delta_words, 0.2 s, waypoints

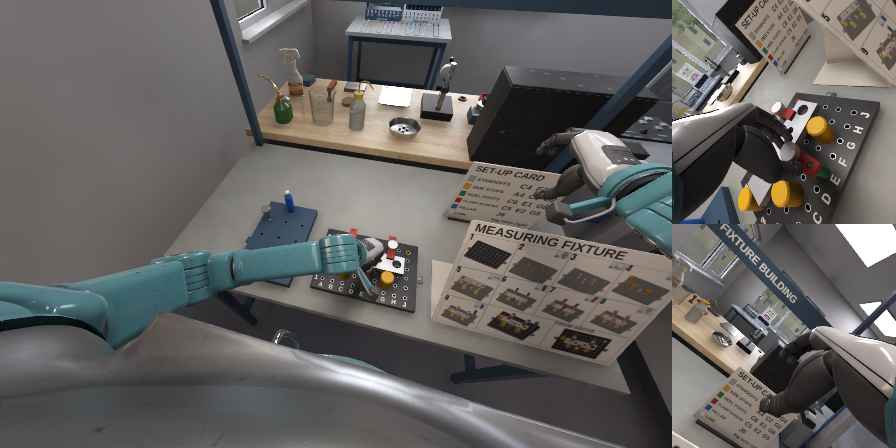R 378 275 322, 14 83 54, 20 -56 80, 65, tips 15 6 125, 24 87 125, 7 87 126. L 83 562 272, 0 100 -1, -63 -1 -77, 33, tips 16 -23 125, 24 -71 126, 6 -71 125. Base. Head 14 53. Camera 660, 0 80 60, 100 0 0

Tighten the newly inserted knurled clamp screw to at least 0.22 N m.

R right 0 open 1t500500500i500500500m500500500 L right 1 ccw 26 tipleft 1 open 1t500500500i500501500m500501500 B500500500
